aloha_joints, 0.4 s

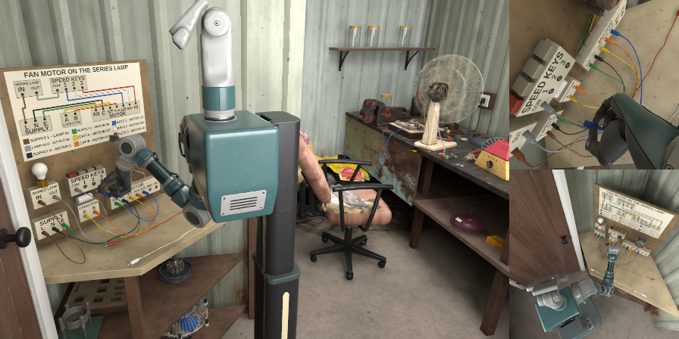R joints -5 22 52 120 29 -106 114, 365 -501 979, 80 18 -57, -39 -55 -74, 1, tips 18 35 106, 19 57 107, 7 44 63, -10 43 57, -22 42 51. Torso joints 770. Base. Camera 248 788 1520, -31 -88 -35, -94 34 0
[-0.083, 0.390, 0.903, 2.092, 0.511, -1.852, 1.998, 0.01, 0.018, 0.035, 0.106, 0.019, 0.057, 0.107, 0.007, 0.044, 0.063, -0.010, 0.043, 0.057, -0.022, 0.042, 0.051, 0.770, 0.000, 0.000, 0.000]

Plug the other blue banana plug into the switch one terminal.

[0.064, 0.481, 0.892, 1.819, 0.529, -1.823, 2.199, 0.00, 0.018, 0.041, 0.103, 0.020, 0.050, 0.104, 0.007, 0.045, 0.063, -0.011, 0.044, 0.056, -0.022, 0.042, 0.051, 0.771, 0.000, 0.000, 0.000]
